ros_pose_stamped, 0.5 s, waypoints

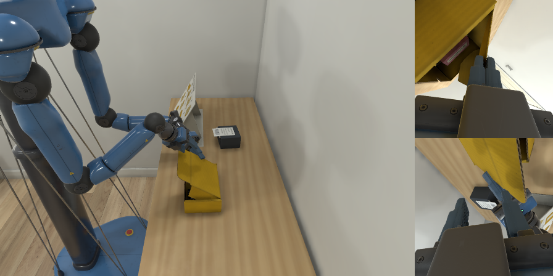R 478 16 224, 49 39 -78, -87 21 -45, 50. L 527 70 121, 55 -74 -39, 57 0 82, 4. Base. Camera 525 -872 903, 3 81 -58, 100 -3 0
right_pose: {position: {x: 0.4775, y: 0.0162, z: 0.2244}, orientation: {x: -0.629, y: 0.703, z: -0.021, w: 0.332}}
right_gripper: {position: 0.0504}
left_pose: {position: {x: 0.5269, y: 0.0697, z: 0.1210}, orientation: {x: 0.705, y: 0.441, z: 0.044, w: 0.553}}
left_gripper: {position: 0.0044}
base: {forward: 0.0000, left: 0.0000, turn_left: 0.000}

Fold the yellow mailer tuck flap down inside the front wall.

right_pose: {position: {x: 0.4579, y: 0.0138, z: 0.1815}, orientation: {x: -0.625, y: 0.697, z: -0.038, w: 0.350}}
left_pose: {position: {x: 0.5269, y: 0.0698, z: 0.1207}, orientation: {x: 0.703, y: 0.442, z: 0.043, w: 0.555}}
left_gripper: {position: 0.0000}
base: {forward: 0.0000, left: 0.0001, turn_left: 0.000}
